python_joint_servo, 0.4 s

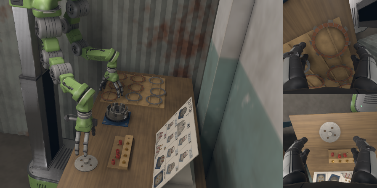R joints 49 6 69 31 131 134 -13, 404 -571 122, 0 0 -100, -8 100 0, 122, tips 18 -67 147, 18 70 147, -18 70 147, -18 -70 147. L joints -30 -38 67 76 49 -133 59, 352 39 35, 0 0 -100, -94 34 0, 126, tips 18 71 147, 18 -71 147, -18 -71 147, -18 71 147. Torso joints 775. Base. Camera 762 -1493 975, -12 85 -51, 98 18 8
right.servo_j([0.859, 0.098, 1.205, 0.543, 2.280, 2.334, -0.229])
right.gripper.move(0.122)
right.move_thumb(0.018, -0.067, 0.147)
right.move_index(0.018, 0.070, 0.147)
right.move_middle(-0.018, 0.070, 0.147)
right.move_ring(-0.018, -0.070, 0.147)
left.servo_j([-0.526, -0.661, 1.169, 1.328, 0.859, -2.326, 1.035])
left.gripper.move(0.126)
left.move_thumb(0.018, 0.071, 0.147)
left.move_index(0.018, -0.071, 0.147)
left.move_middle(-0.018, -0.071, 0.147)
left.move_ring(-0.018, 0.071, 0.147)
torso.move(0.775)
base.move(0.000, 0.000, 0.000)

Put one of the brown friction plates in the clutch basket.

right.gripper.move(0.093)
right.move_thumb(0.018, -0.056, 0.146)
right.move_index(0.018, 0.051, 0.147)
right.move_middle(-0.018, 0.052, 0.147)
right.move_ring(-0.018, -0.050, 0.147)
left.servo_j([-0.525, -0.644, 1.112, 1.327, 0.813, -2.255, 0.997])
